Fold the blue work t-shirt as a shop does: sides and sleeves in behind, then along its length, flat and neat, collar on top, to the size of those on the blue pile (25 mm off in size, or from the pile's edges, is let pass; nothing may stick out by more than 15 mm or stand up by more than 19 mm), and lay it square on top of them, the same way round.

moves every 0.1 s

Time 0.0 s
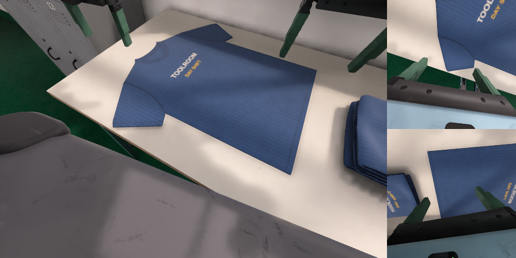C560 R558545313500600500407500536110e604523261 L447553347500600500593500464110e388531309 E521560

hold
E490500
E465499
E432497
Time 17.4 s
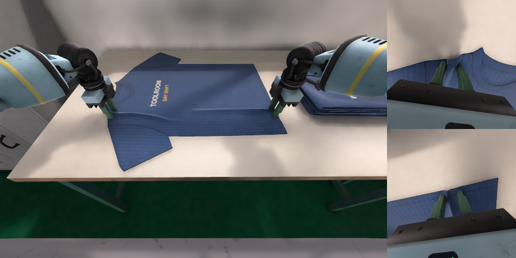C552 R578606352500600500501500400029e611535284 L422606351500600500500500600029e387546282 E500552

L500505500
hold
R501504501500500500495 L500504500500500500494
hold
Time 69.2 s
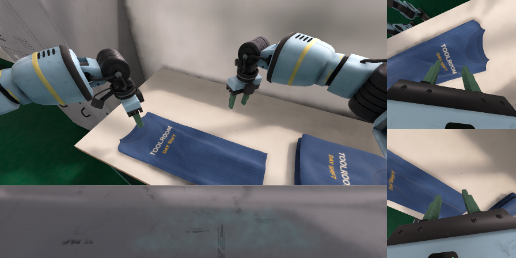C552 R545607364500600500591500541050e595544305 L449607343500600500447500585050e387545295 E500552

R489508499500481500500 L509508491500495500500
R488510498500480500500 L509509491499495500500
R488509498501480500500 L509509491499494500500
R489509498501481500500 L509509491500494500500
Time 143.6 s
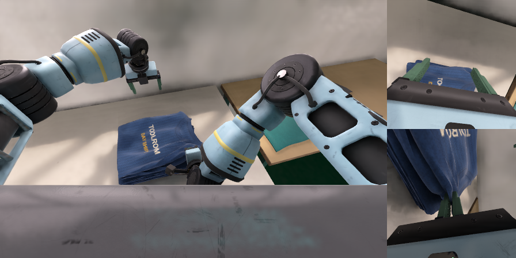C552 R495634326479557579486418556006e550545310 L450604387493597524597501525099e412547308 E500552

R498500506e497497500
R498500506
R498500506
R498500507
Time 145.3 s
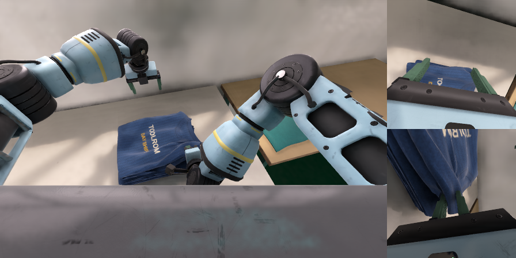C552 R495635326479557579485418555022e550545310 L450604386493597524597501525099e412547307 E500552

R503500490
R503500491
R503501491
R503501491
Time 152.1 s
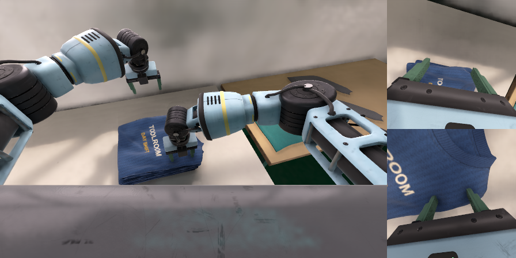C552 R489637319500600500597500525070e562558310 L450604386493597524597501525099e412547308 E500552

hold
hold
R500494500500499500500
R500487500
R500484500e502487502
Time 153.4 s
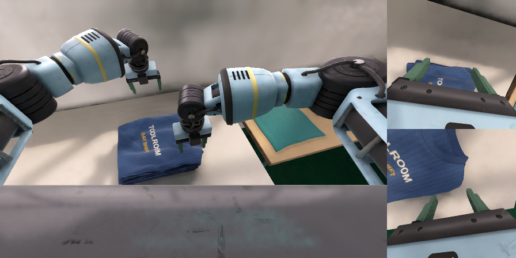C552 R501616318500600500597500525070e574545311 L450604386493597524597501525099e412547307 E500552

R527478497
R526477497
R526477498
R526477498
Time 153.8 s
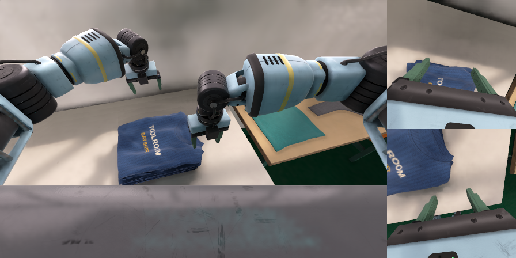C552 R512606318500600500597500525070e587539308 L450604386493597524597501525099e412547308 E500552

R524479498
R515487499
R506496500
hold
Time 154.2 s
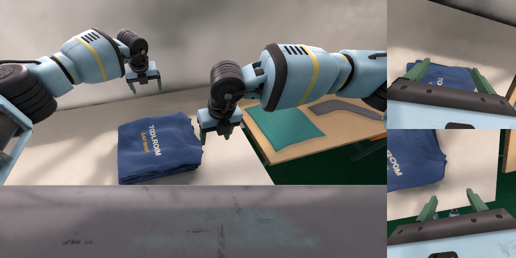C552 R518602317500600500597500525070e593536306 L450604386493597524597501525099e412547308 E500552

hold
R499500500500500500492 L500500500500501500496
R498501500 L500501499
R496503500 L500503498
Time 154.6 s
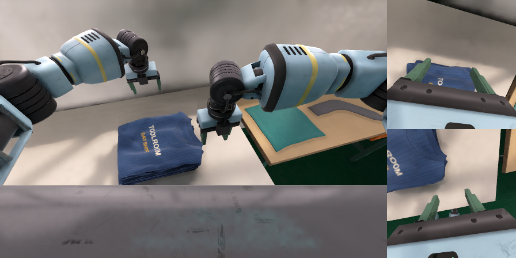C552 R517602317500600500597500526062e593536306 L450605386493597524597501525095e412547307 E500552

R496504500 L499504497499499500500
R496504501 L499503497
R496504501 L499503497499500499500
R495504501 L499504497
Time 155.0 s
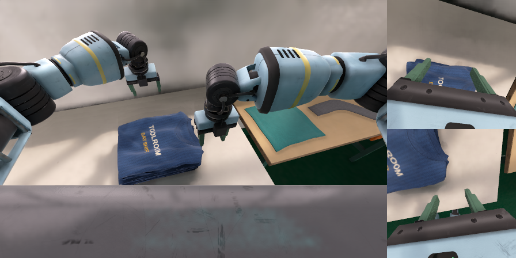C552 R515604317500600500597500526062e591537307 L450606385494597523597500525095e411548307 E500552

R495504501 L499504498
R496504501 L500503498499500500500
R496504500 L500503497
R496504500500500500491 L500504497499500499494
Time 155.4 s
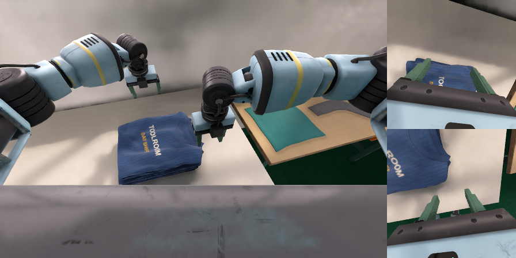C552 R514605318500600500597500526062e589538307 L450607384494597522597500525095e411549307 E500552

R496504500 L499504497499500499500
R496504501 L499504497498500500500
R496504501 L499503497
R496504501 L500503497499500500500
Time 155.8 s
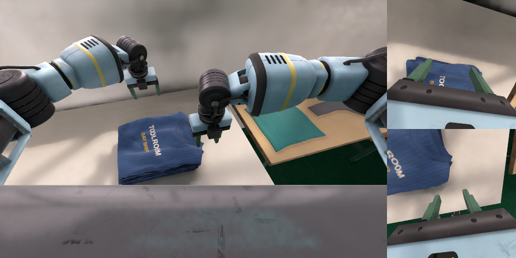C552 R512607318500600500597500525053e587539308 L449609382494598520597501525089e410549307 E500552

R496504500 L499503497499500499500
R495504500e494498502 L499504497
R495504501 L499504498499500500500
R496503501 L500503498499500500500
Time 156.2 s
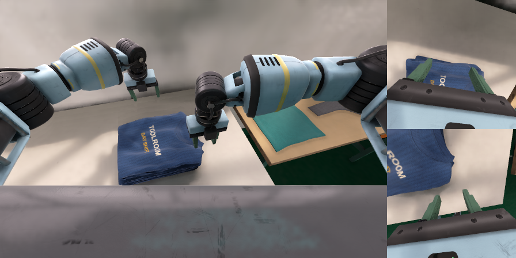C552 R510609318500600500597500526053e585539308 L449611381495598519597500525089e409550306 E500552

R496503501 L500503498
R496504501 L499503497499500499500
R496504500500500500492 L499504497498500500496
R496504500 L499503497
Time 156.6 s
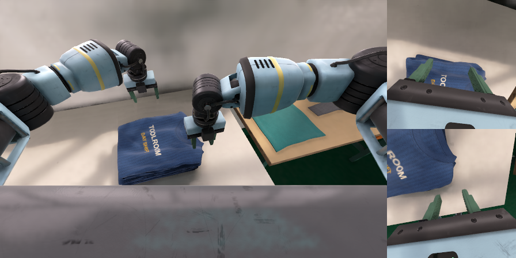C552 R508610318500600500597500525045e584540309 L449612380495598517597500525085e409551306 E500552

R496504501 L500504497499500500500
R496504501 L499504497499500499500
R496504501 L500504497
R495504500 L500503497499500500500
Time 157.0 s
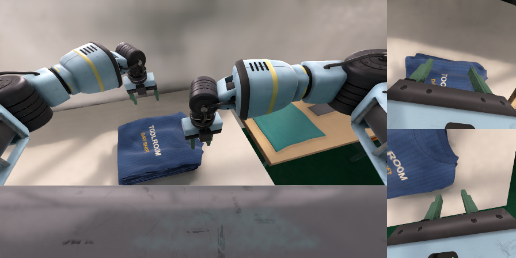C552 R506612318500600500597500525045e582541309 L449614379496599516597500525085e408552306 E500552

R495504500 L499503498499500500500
R496504501 L499504498499500500500
R496504501 L499504497499500499500
R496503501 L500503497498500499500
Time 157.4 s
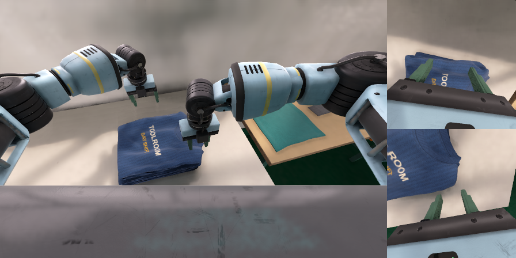C552 R504614319500600500597500525045e580543310 L448615377497599514597500525085e408552305 E500552

R496503500500500500491 L499503497498500500494
R496504500 L500503497
R496504501 L500504497
R495504501 L499504498499500499500
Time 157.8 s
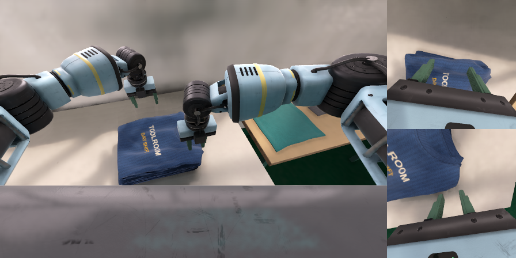C552 R502615319500600500597500525036e578543310 L448617376497599512597500525079e407553305 E500552

R495504500 L498504498
R496504500 L499503497499500500500
R496504501 L500503497499500500500
R496504501 L500504497
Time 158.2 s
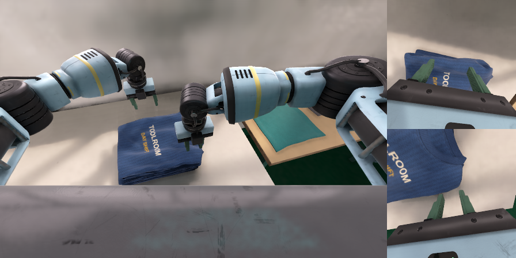C552 R501617319500600500597500525036e576545311 L448618375497599511597500525079e407554305 E500552

R496504501 L499504497499500500500
R496504501 L499503497498500500500
R496504500500500500492 L499503498498500499496
R496504500 L500504498
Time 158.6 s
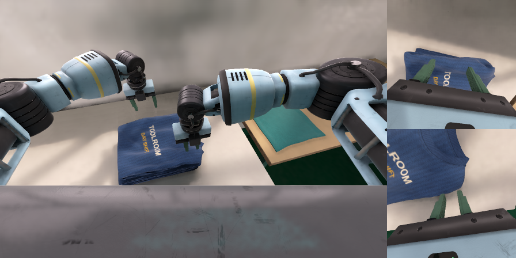C552 R499619319500600500597500525028e574546311 L447620374498600508597500525075e407555305 E500552

R496504501 L499504497
R496504501 L499503497499500500500
R496504500 L499503497
R496504500 L500503497499500500500
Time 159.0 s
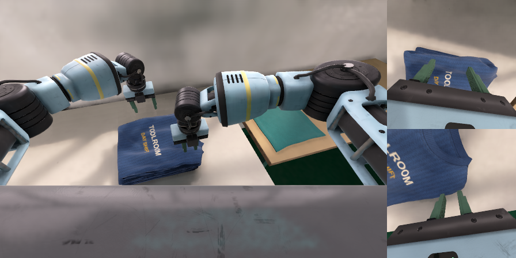C552 R497621320500600500597500525028e572547311 L447621373498600507597500525075e406555304 E500552

R495503501 L500504497499500500500
R495503501 L500504497
R496504501 L500504497499500499500
R496504500 L499503498498500499500
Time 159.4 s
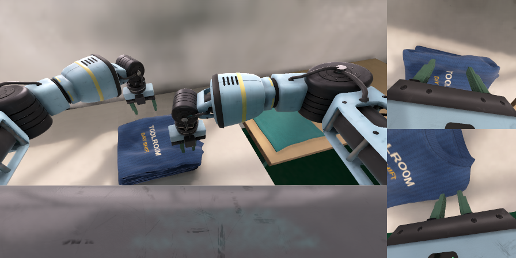C552 R495622320500600500597500525028e570548311 L447623372499600506597500525075e405556304 E500552

R496504500 L499503498
R496504501500500500492 L500503497499500500494
R495504501 L499504497499500500500
R495504501 L499504497
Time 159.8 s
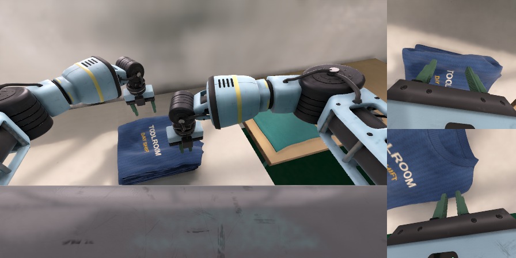C552 R493624320500600500597500525020e568549311 L447624370499600504597500525069e405557304 E500552

R496504501 L499504497499500500500
R496504500 L499503498
R496503500 L499503498499500500500
R496503501 L499503497499500499500
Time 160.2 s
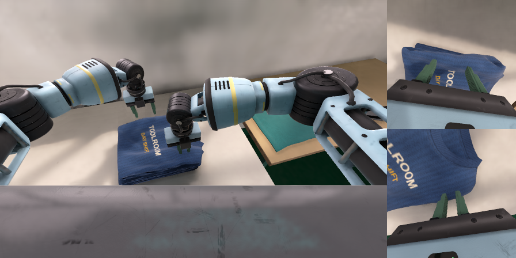C552 R491625320500600500597500525020e566550311 L446626369499600503597500525069e405558303 E500552

R496504501 L499503497498500499500
R496504500 L500504497
R496504500 L500504497
R496504501 L499504497499500500500
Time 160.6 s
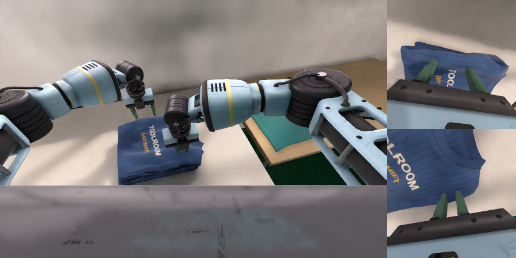C552 R489627321500600500597500525020e564552311 L446627368500600501597500525069e405558303 E500552

R497505500 L499504499
R499506500 L500505499
R501506500 L501506500
R501505500 L500506500
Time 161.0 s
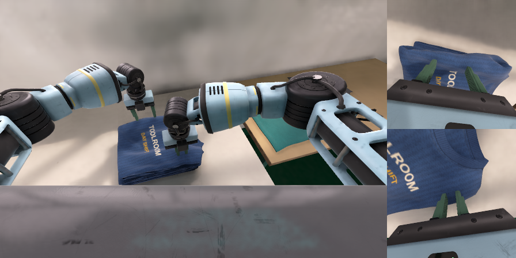C552 R489630321500600500597500525020e563553311 L446630368500600500597500525069e405559303 E500552

R500505500 L500505500
R500506501 L500505500
R500506500 L500505500
R500506500 L500506500
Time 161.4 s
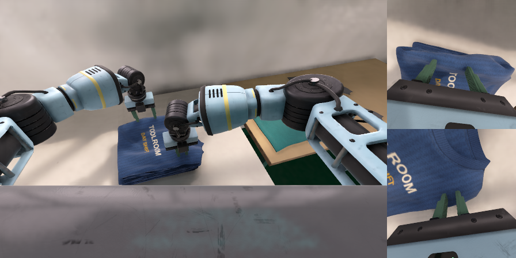C552 R489632321500600500597500525020e563554311 L446632368500600500597500525069e406561303 E500552

R500506500 L500506499
R500506500 L500506499
R500505500 L500505500
R500505500 L500505500
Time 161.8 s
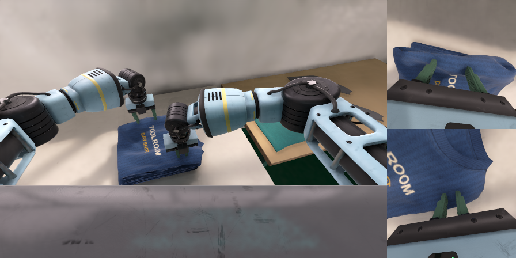C552 R489634321500600500597500525020e562556310 L446634367500600500597500525069e406562303 E500552

R500506500 L500505500
R500506500 L500506500
R500506500 L501506500
R500506500 L500505500
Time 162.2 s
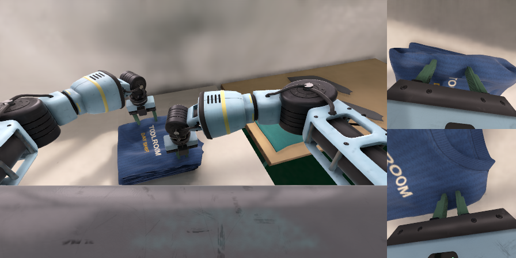C552 R489637321500600500597500525020e562557310 L446637367500600500597500525069e407563303 E500552

R500506500 L500505500
R500506500 L500506499
hold
hold
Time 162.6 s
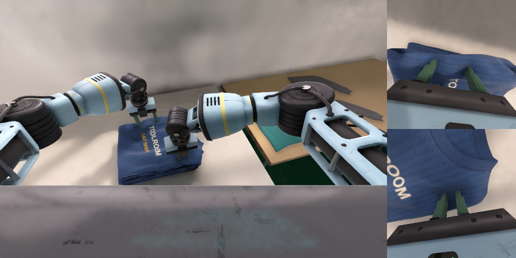C552 R489639321500600500597500525020e561559310 L446638367500600500597500525069e407564303 E500552

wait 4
R500502500 L500502501
R500503500 L500504501
R500504500 L500505500
L500504500
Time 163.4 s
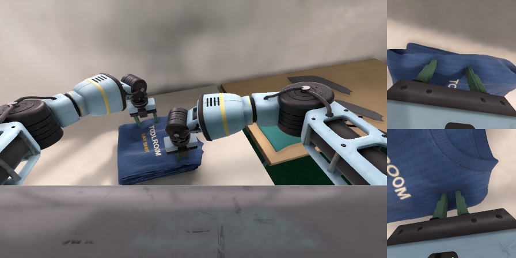C552 R489639321500600500597500525020e561559310 L446639367500600500597500525069e407564303 E500552

R500503500 L500504500
R500504501 L500505500
hold
R500504500 L499505500
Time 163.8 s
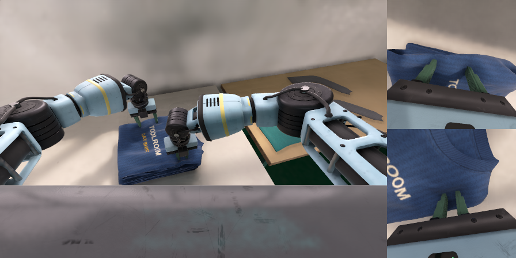C552 R489640321500600500597500525020e561559310 L446640368500600501597500525069e408565303 E500552

hold
L500505500
R500505500
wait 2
R501496500 L499497500
R501489501 L499489500
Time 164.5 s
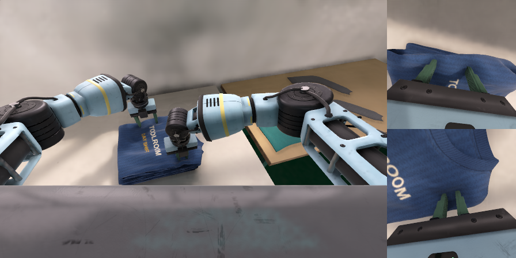C552 R489639321500600500597500525020e561559310 L446639367500600500597500525069e407565303 E500552

R500484501 L500483500
R500480500 L500480500500500500500
R501481500 L500480499
R503481500500500500510 L500481501500500500507
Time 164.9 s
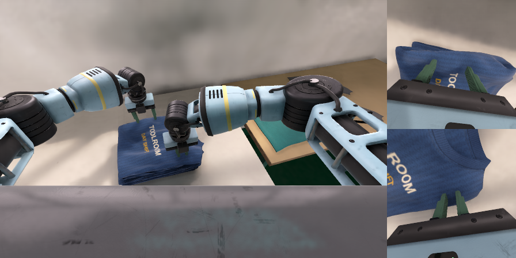C552 R489631321500600500597500525020e563554311 L446632367500600500597500525069e405561303 E500552

R511480498 L501481507502500501500
R521477497500500500519 L503479514505500502507
R526476497 L505478517507500502500
R527476496500500500510 L505479517507500502506
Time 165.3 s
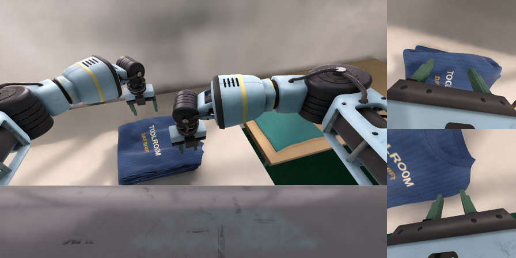C552 R496623320500600500597500525040e572548311 L447624371498600505597500525082e406556304 E500552

R526476496 L504479517506500501500
R525476497499500499510 L503479518506500501506
R526476496 L503478518507500502500
R526476496500499500510 L504478517507500502506
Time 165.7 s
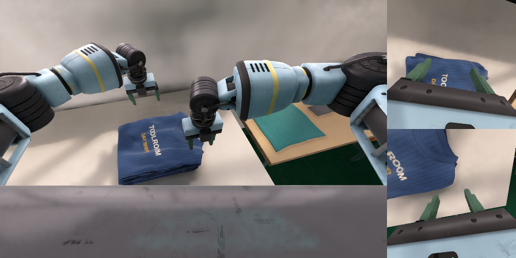C552 R508611318500600500597500525060e584542309 L449613380496599516597500525094e409552306 E500552

R526476496500499500500 L504478517507500502500
R525478496 L504480516506500502500
R515487498e514489494 L502488510504500501500
R505496500
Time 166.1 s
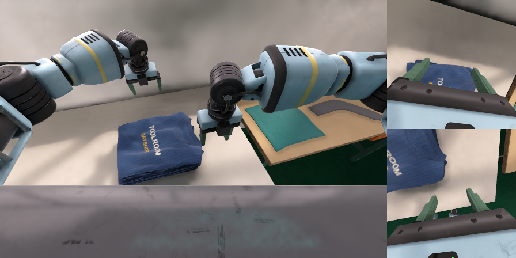C552 R518602317500600501597500526070e593536306 L450605386493597525597500525100e411548307 E500552

hold
hold
R503499503499504500500 L502501500500492497497
R507498505499507500497 L504502499500484495500
